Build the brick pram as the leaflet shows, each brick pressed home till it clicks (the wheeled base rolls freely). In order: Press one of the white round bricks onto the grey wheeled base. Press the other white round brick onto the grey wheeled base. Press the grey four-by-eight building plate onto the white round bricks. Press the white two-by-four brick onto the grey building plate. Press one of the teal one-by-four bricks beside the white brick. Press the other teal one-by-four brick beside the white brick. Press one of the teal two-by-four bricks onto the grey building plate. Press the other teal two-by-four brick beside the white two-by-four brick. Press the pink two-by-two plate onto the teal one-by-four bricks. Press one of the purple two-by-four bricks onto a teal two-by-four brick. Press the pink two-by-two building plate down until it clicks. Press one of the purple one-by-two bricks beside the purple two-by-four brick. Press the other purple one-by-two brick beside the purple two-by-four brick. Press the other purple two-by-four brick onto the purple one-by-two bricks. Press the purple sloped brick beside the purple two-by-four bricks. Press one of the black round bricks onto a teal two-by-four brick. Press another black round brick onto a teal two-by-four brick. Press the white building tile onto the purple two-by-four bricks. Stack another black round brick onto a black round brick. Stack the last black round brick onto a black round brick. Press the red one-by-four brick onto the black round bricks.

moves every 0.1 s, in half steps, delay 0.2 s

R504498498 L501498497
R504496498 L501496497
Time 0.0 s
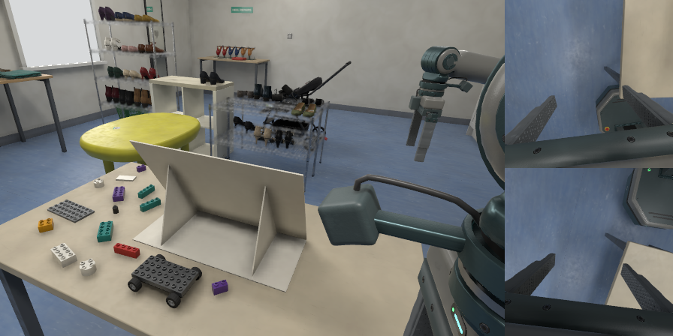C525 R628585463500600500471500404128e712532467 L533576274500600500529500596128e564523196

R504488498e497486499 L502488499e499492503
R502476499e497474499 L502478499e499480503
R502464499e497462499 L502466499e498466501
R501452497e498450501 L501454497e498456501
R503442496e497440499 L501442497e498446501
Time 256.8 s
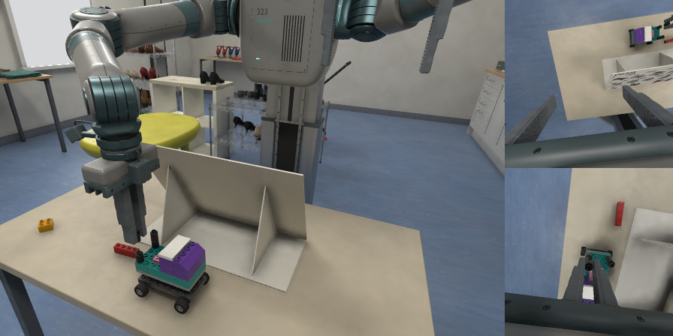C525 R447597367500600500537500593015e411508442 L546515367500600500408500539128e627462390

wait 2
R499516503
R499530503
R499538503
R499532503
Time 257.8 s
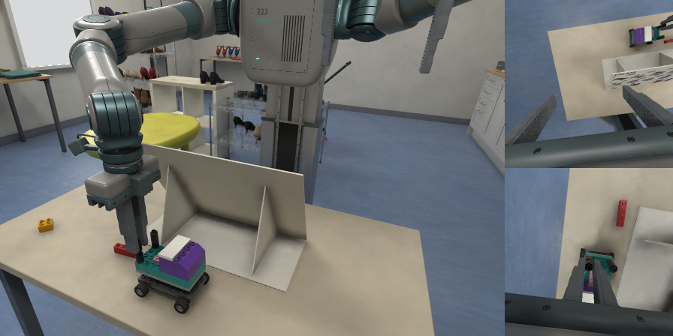C525 R447604367500600501537500593015e412511442 L546515367500600500408500539128e627462390

R499506503
R499506503
hold
R499504503
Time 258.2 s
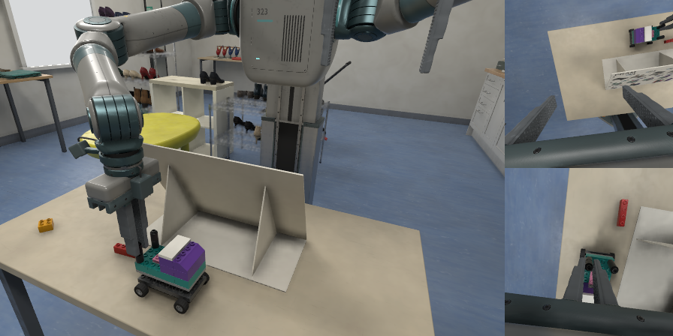C525 R447605367500600500537500593015e413512442 L546515367500600500408500539128e627462390

hold
hold
R499506503
R499508503
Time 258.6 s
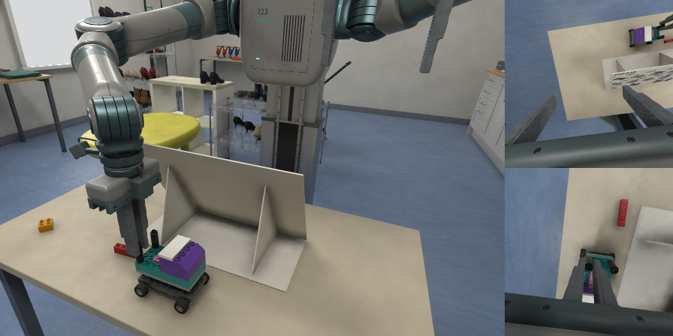C525 R447605367500600500537500593015e413513442 L546515367500600500408500539128e627462390

hold
hold
hold
R497500504
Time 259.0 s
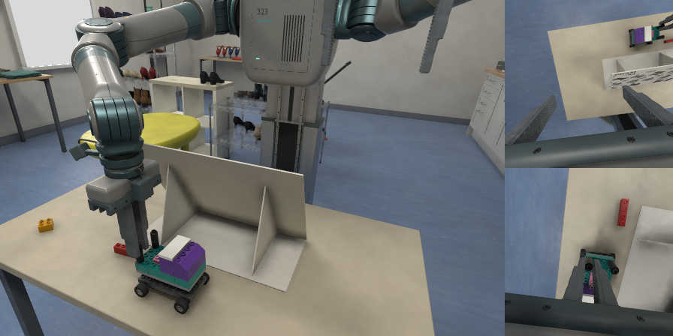C525 R447606367500600500537500593015e413513442 L546515367500600500408500539128e627462390

R497498504500500500511
hold
R499496503
hold
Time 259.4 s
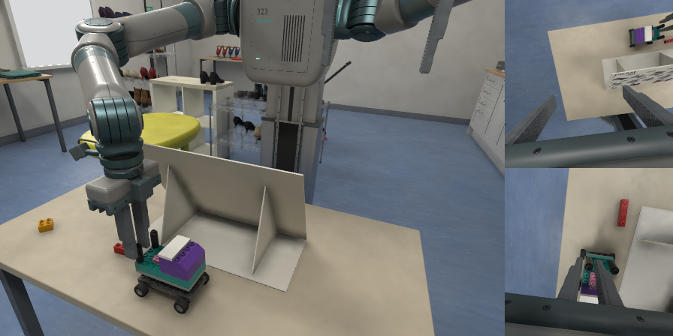C525 R447606367500600501537499593026e413513442 L546515367500600500408500539128e627462390

R502492504
R500476504
R495456503
R469438500499500498500e480462505
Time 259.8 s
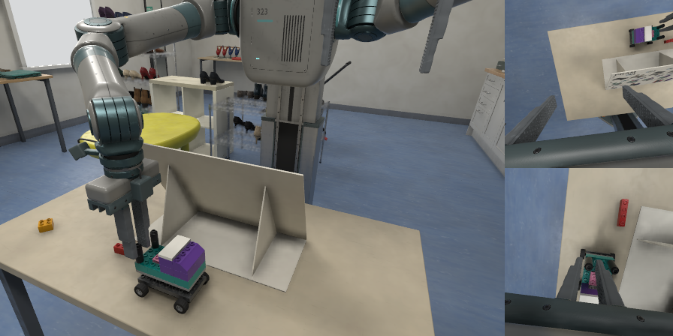C525 R447605367500600501537500593026e413513442 L546515367500600500408500539128e627462390

R437436500498498496508
R403456502497496495500
R383486508498494492500
R382520528497494490500
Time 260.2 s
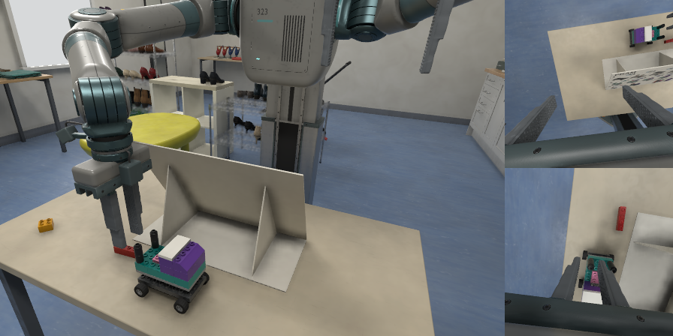C525 R442597367501600500537500593034e410508443 L546515367500600500408500539128e627462390

R398546552496494488500
R438564581495494489500e429536576
R479572600495494489500
R512576613495494491500
